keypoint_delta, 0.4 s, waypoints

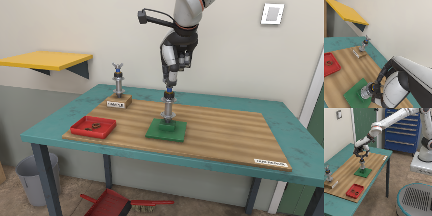R 29 213 663, 0 100 1, -13 -1 99, 2, tips 24 49 155, 26 81 157, 10 64 88, -14 61 79, -31 59 72. Base. Camera 401, 2 41 91, 100 -4 0

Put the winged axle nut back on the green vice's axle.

R501500500502500495501500504t500499500i500502500m500500500r499500500l501500500 B500500500
